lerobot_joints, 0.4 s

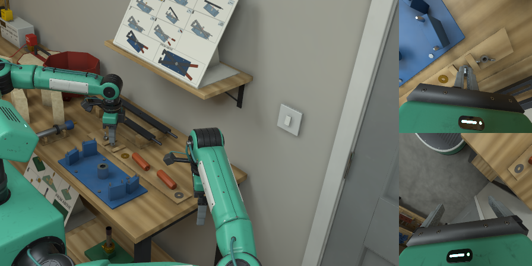R joints 112 52 -85 110 -69 106 -78, 501 -250 958, -1 1 -100, 64 77 0, 110. L joints 119 49 -113 98 108 -86 0, 597 291 861, 0 0 -100, 70 71 1, 8. Torso joints 402. Base. Camera -256 -941 1830, 62 58 -53, 72 -69 8
{"right_j1.pos": 111.6, "right_j2.pos": 52.0, "right_j3.pos": -84.7, "right_j4.pos": 109.9, "right_j5.pos": -68.9, "right_j6.pos": 105.9, "right_j7.pos": -78.5, "right_grip.pos": 100, "left_j1.pos": 118.6, "left_j2.pos": 48.7, "left_j3.pos": -113.2, "left_j4.pos": 98.1, "left_j5.pos": 107.7, "left_j6.pos": -86.5, "left_j7.pos": 0.5, "left_grip.pos": 7, "t1.pos": 401.6, "forward.pos": 0.0, "left.pos": 0.0, "turn_left.pos": 0.0}

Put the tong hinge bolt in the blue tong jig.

{"right_j1.pos": 111.6, "right_j2.pos": 52.0, "right_j3.pos": -84.7, "right_j4.pos": 110.0, "right_j5.pos": -68.9, "right_j6.pos": 105.9, "right_j7.pos": -78.4, "right_grip.pos": 100, "left_j1.pos": 122.3, "left_j2.pos": 48.0, "left_j3.pos": -112.6, "left_j4.pos": 101.1, "left_j5.pos": 110.6, "left_j6.pos": -88.2, "left_j7.pos": 4.8, "left_grip.pos": 0, "t1.pos": 401.8, "forward.pos": 0.0, "left.pos": 0.0, "turn_left.pos": 0.0}
